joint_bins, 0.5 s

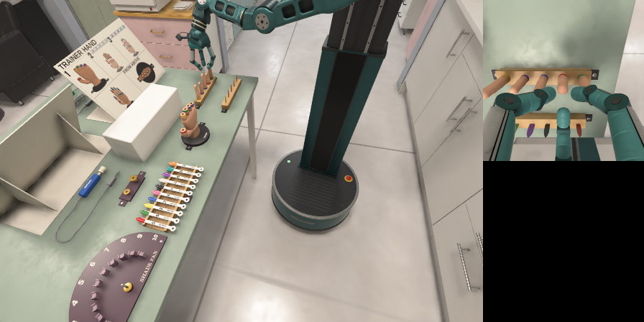R joints 96 58 43 38 -88 110, 85 -596 977, 0 0 -100, -92 38 0, 24, tips 0 -20 153, 18 10 152, -17 10 152. Torso joints 705. Base. Camera 922 9 1556, -54 -30 -79, -41 91 -7

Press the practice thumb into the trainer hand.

128 126 104 129 149 112 41 128 128 128 128 128 128 128 128 128 128 128 128 128
